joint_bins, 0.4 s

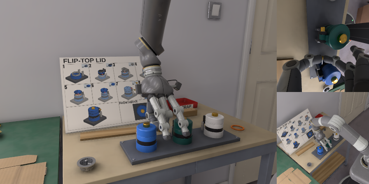R joints -17 46 -30 95 1 79 144, 548 -31 48, -35 6 -94, -92 15 35, 2, tips 0 -14 158, 30 94 176, 0 11 160, -30 95 176. Torso joints 659. Base. Camera 93 319 303, 84 -50 -22, -51 -86 0

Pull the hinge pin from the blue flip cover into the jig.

116 108 126 174 172 44 140 1 128 128 128 128 128 128 128 128 128 128 128 128 128 128 128 128
